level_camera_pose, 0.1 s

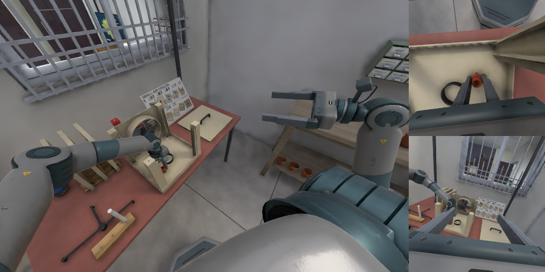R 233 268 408, -84 23 50, 49 -9 87, 128. L -252 746 431, 0 100 0, -54 0 -84, 31. Base. Camera 774, 0 72 69, 100 0 0
R558567352416523550549491587128 L437687358500600500446500416031 B500500500

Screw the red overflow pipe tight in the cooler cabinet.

L437687358500600501446501416041
